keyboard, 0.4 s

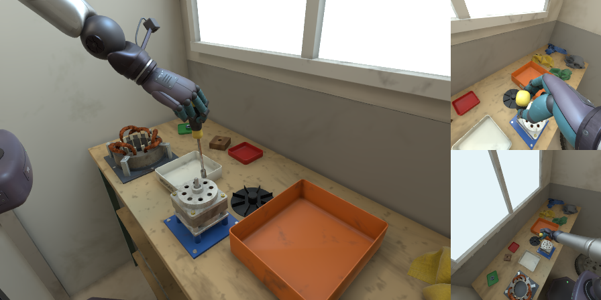R -87 233 564, 18 89 43, 89 3 -45, 26, tips 13 24 126, 23 65 124, 4 65 125, -10 40 66, -22 39 59. Base. Camera 1360, -3 51 86, 100 5 0

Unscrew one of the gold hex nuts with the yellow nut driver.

> a1 s1 e8 x15
